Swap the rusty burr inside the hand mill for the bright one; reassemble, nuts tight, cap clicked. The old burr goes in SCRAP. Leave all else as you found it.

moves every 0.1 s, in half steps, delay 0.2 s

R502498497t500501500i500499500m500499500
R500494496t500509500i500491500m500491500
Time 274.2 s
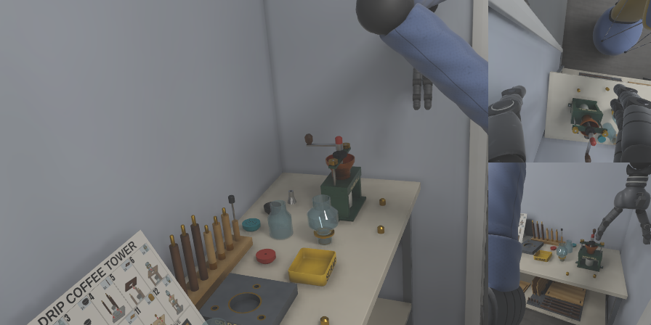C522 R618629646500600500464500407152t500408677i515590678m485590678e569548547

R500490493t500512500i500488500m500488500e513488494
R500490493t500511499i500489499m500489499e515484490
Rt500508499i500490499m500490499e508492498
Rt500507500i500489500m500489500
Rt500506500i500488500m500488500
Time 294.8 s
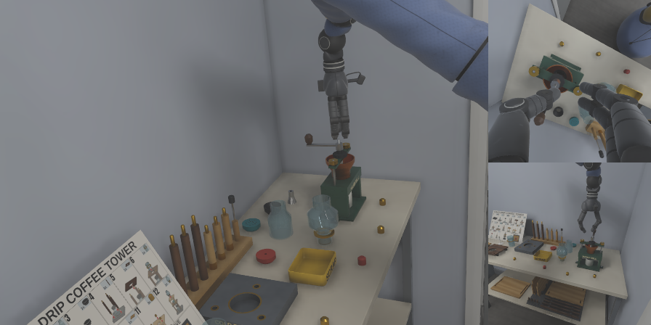C522 R550644638500600499493499400032t500472677i515527678m485527678e525512539

R500552503
R502544496
R504530496
R504514499
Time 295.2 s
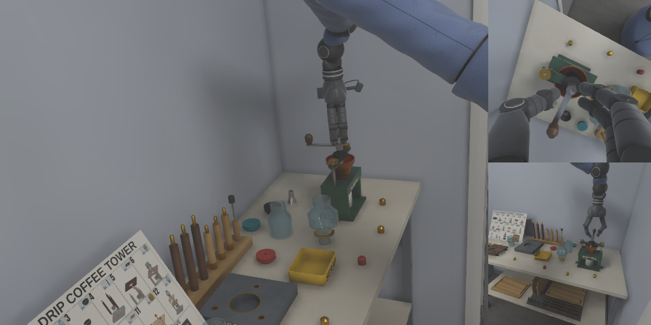C522 R550653645501600500492500400032t500472677i515527678m485527678e526519546

R503502497
hold
Rt500505500i500496500m500496500
Ri500495500m500495500
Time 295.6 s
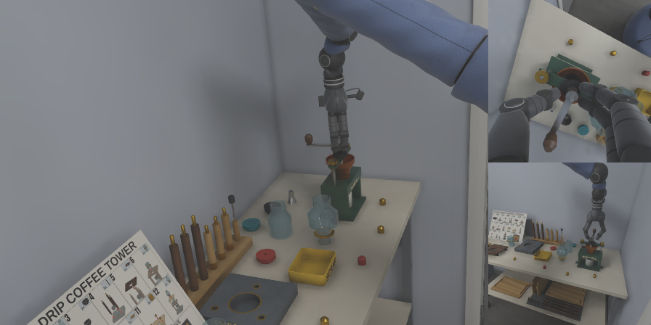C522 R551658645500600500492500400032t500472677i515527678m485527678e525522548

Rt500505500i500495500m500495500
Rt500505500i500495500m500495500
Rt500505500i500495500m500495500
Rt500505500i500495500m500495500
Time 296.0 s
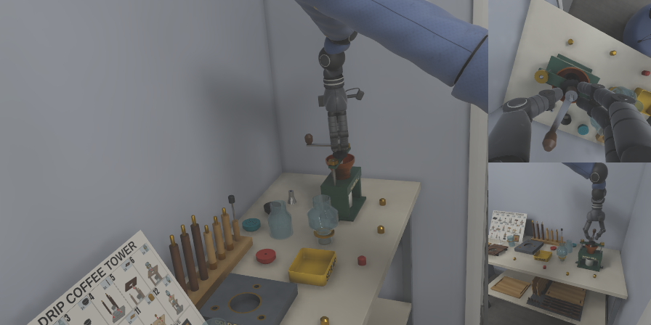C522 R550658644500600500492500400024t500477677i515523678m485523678e525522547

Rt500505500i500495500m500495500
Rt500505500i500495500m500495500
Rt500506497i500496498m500496498
Rt500518491i500486494m500487494
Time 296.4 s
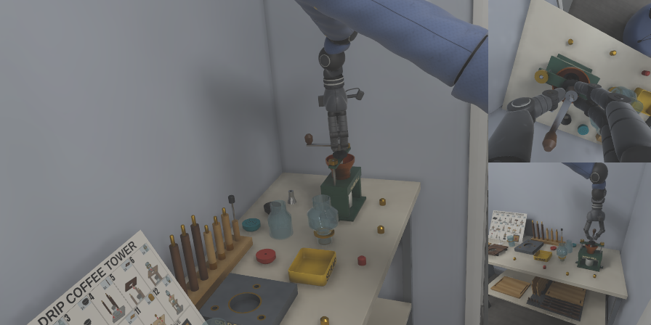C522 R550658644500600500492500400013t500482677i515517678m485517678e525522547

Rt500529483i500477489m500478489
Rt500531482i500476488m500477489
Rt500531482i500476488m500477489
Rt500531482i500475488m500476489
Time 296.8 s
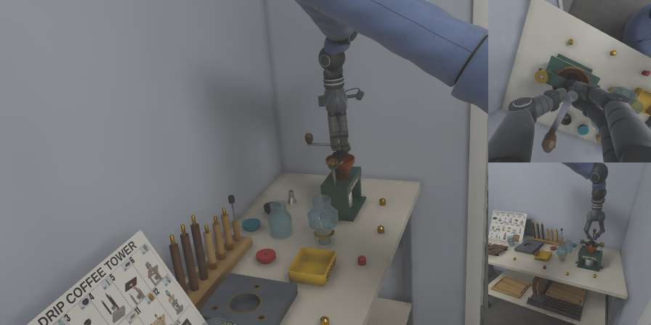C522 R550658645500600500492500400007t500485675i515515677m485514677e525522547

hold
R502492496
R502478496
R502460496
R503440497
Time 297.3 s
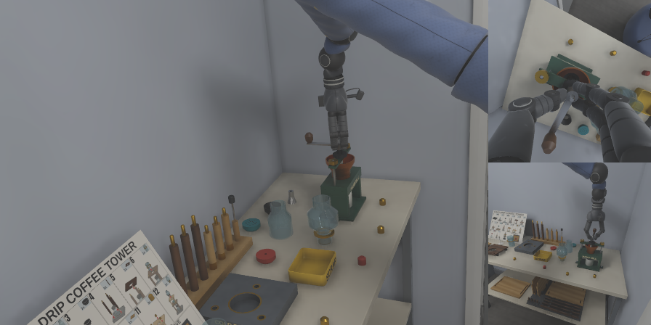C522 R551658645500600500492500400006t500486675i515514677m485514677e525522547

R508432500
R534442510
R563462521499498501500
R585488534499496501500
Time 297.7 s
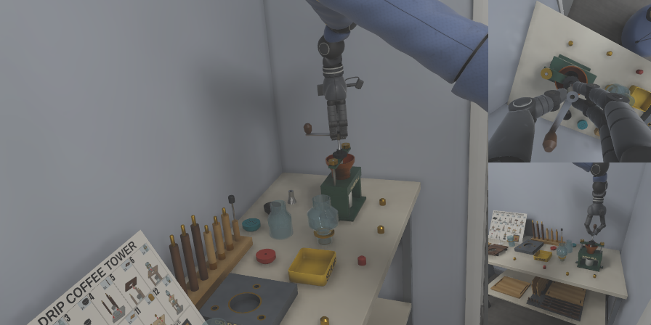C522 R551648645500600501492501400006t500486675i515514677m485514677e527516545

R597510538500494500500
R596532537500494500500
R588546531500494500500e541542571
R581562526501494499500e536550570
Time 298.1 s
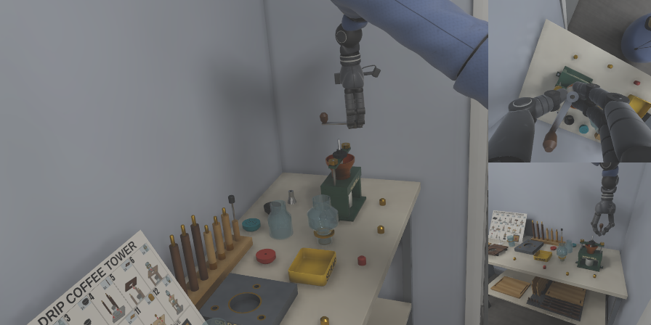C522 R567645651500600500495500400006t500486675i515514677m485514677e535516553

R573572523503492500500e531562569
R561584520501492501500e528568566
R550592516500494500500
R539596513501494499500
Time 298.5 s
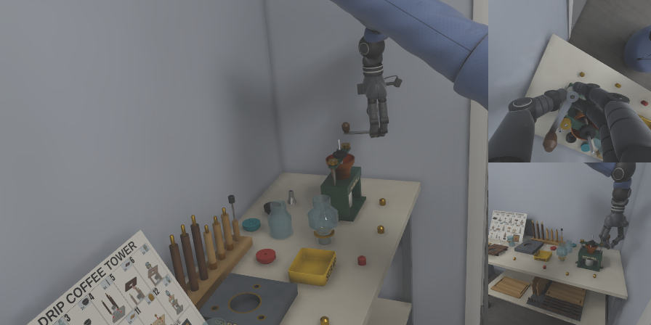C522 R584658658500600500500500400006t500486675i515514677m485514677e541525567

R532598509503494500500
R521600502503496500500
R514598501501496501500
R506584500
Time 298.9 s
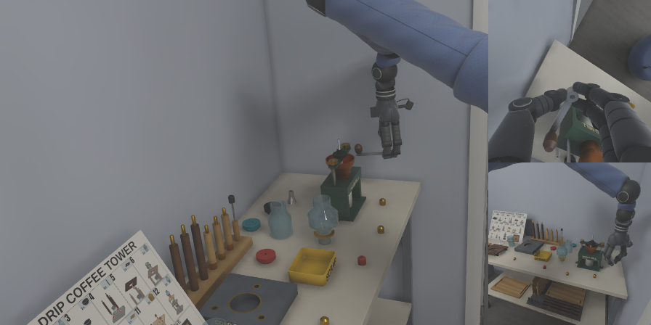C522 R593680662500600499504499400006t500486675i515514677m485514677e545540577

R504570499
R503556497
R502548496
R502534496
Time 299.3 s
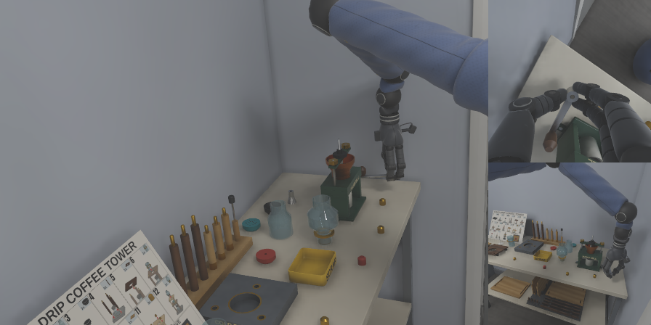C522 R594700663500600499506499400006t500486675i515514677m485514677e548552584

R503522497t500523488i500481491m500481491
R501508499t500508497i500493498m500493498
Rt500499500i500501500m500501500
Rt500498500i500502500m500502500
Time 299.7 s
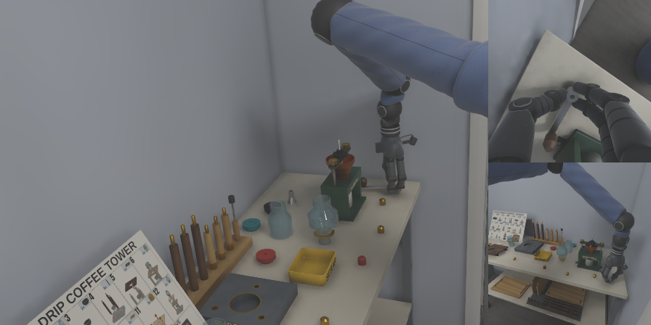C522 R594708662500600500506500400006t500486675i515514677m485514677e549557586

Rt500498500i500503500m500503500
Rt500497499i500504500m500504499
Rt500490500i500510500m500510500
hold
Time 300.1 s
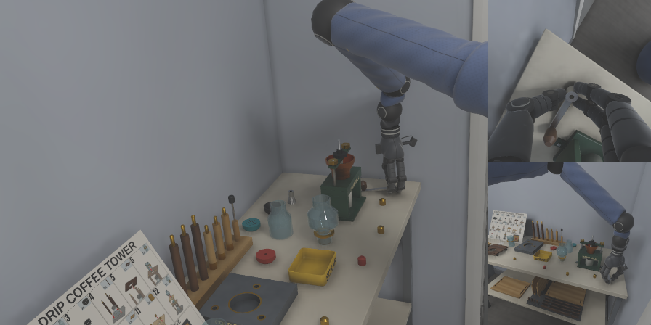C522 R594709663500600500506500400012t500483676i515517677m485517678e549557586

Rt500493501i500506501
hold
hold
hold
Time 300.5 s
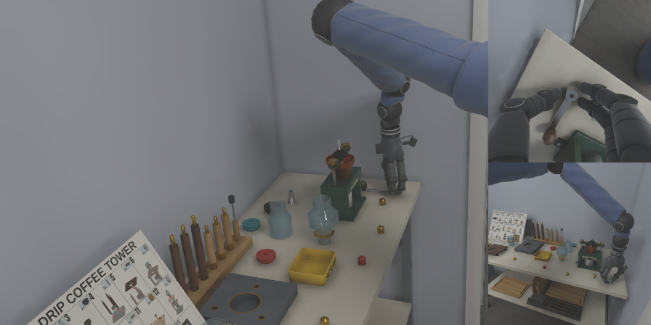C522 R594709663500600500506500400030t500473676i515526677m485526678e549557586

R502480496
R502458496t500495500i500505500m500504500
R500436497500498500500t500488500i500511500m500511500
R500420497500494500500
R492406494500484500500
